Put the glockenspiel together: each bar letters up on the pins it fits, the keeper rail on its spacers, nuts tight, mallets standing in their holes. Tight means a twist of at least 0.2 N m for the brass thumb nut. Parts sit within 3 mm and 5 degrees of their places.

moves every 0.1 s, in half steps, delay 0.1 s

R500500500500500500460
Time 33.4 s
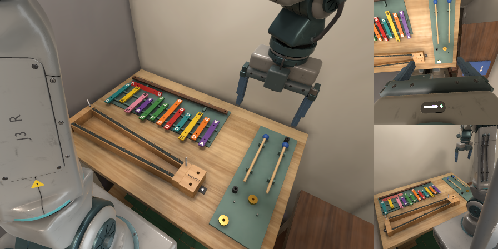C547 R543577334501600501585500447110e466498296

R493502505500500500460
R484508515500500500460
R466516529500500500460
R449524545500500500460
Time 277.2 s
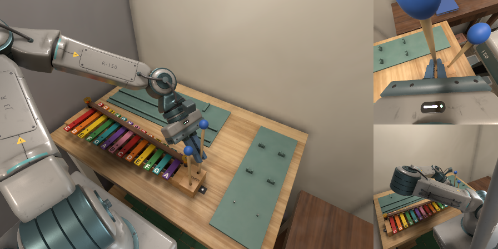C547 R511622333548571448427500432007e403548347

R499510501
R500510500
R500510500
R501512499
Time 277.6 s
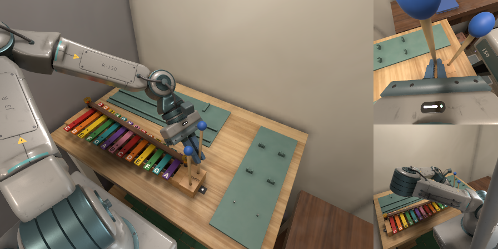C547 R510624334548571448427500432007e403549347

R500512500
R500512500
R500512500
R500512500
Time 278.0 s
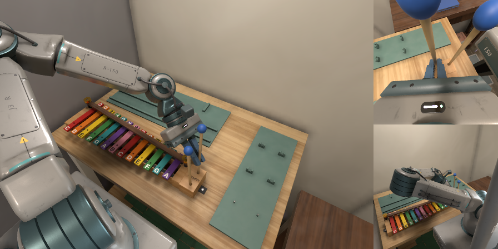C547 R510627334548571448427500432007e404550348

R500510500
R500510500
R501512499
R501512499
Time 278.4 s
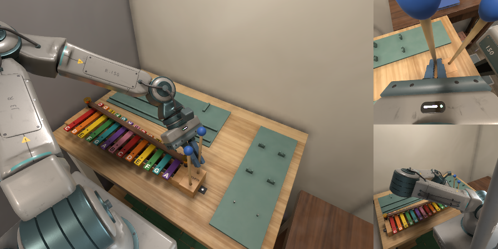C547 R510629334548571448427500432007e404551349

R500512500
R500510500
R500510500
R500512500
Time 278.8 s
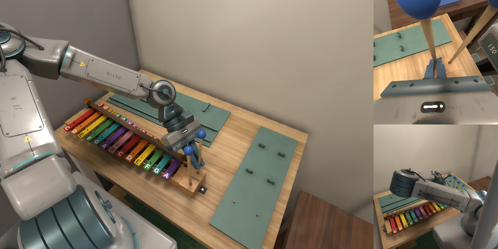C547 R510632334548571448427500432007e404552350

R500512500
hold
R500500500
hold
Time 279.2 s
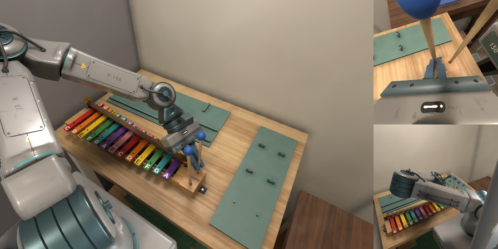C547 R510633334549570448427500432007e404553351

hold
hold
hold
hold
R500500500500500500513
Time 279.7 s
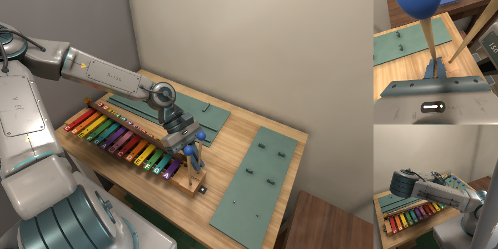C547 R510633334548571448427500432007e405553350

hold
hold
hold
hold
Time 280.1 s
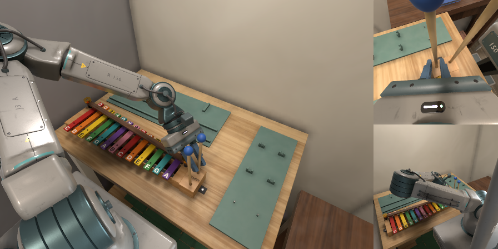C547 R510633334548571448427500432020e405553350

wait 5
R500500500500500500480
hold
hold
hold
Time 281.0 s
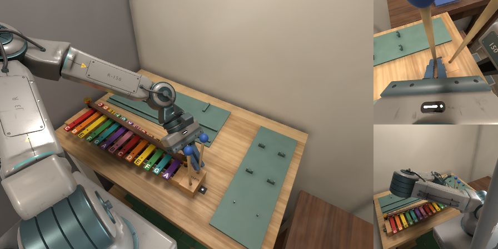C547 R510633334548571448427500432007e405553350

hold
R499496501497500497500
R499496501494500495500
R499502501
R500510500
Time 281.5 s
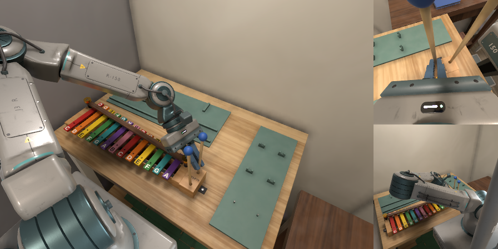C547 R510633334550569447427500432007e403555350

hold
R500500500
hold
hold
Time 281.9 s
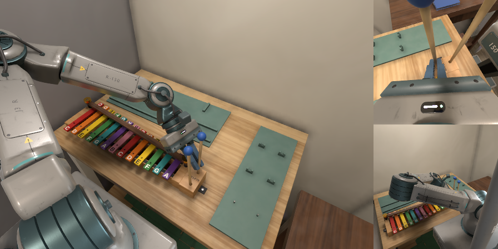C547 R510633334550568446427500432007e403556351

hold
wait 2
R501500499500500500513
hold
hold
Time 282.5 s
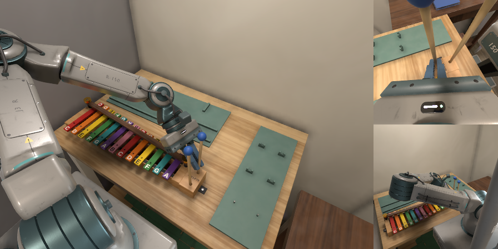C547 R510633334550568446427500432011e403556351

R500500500
hold
hold
hold
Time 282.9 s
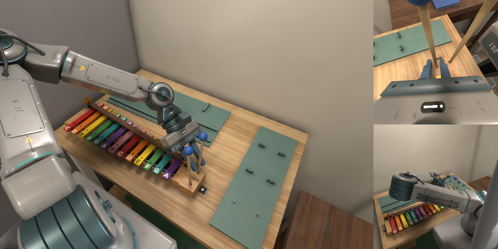C547 R510633334550568446427500432020e403556351

hold
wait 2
R500500500500500500480
hold
hold
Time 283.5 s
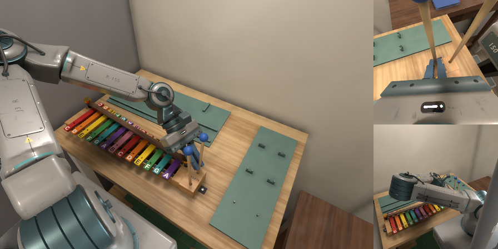C547 R510633334550568446427500432007e403556351

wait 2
R499496501499500499500
R499496501497500497500
R499502501
R500508500
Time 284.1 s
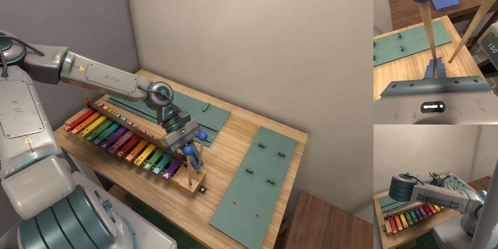C547 R509633334551567446427500432007e402557351

R500508500
R500500500
R500500500500500500500
hold
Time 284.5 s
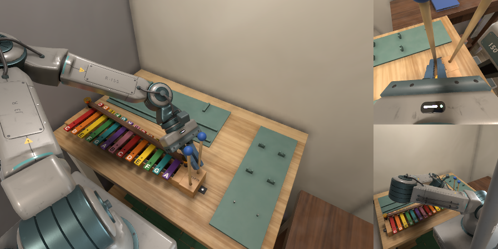C547 R509633335551566445427500432007e402558351

hold
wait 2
R501500501500500500509
hold
hold
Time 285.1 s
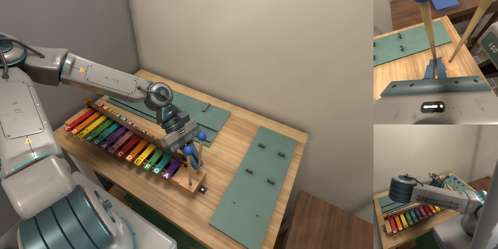C547 R509633335551566445427500432007e402558351

R500500500501500499513
hold
R501500499500500500500
hold
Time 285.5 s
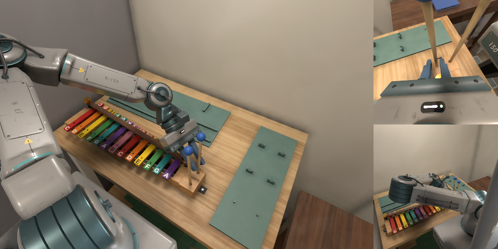C547 R509633335551566445427501432020e401558351

R500500500
hold
hold
hold
R496492504
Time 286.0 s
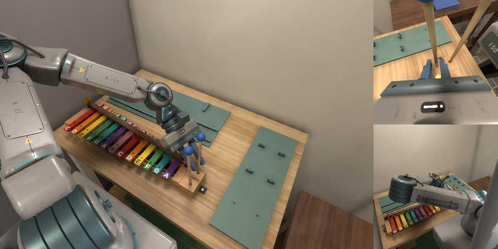C547 R509633335551566445427500432020e401558351

R489482512
R481470521
R477462522500500500504
R471462514
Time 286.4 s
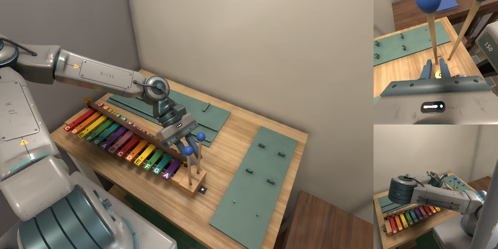C547 R507628338551566445427501432020e399557349

R467470500501500501500
R468484479501498501500
R474500460501498501500
R489516452
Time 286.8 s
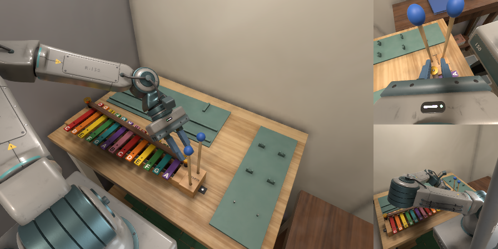C547 R500623336551567447428501431024e394553341

R506528457501500501500
R519534464
R525534469500500503500
R520528478
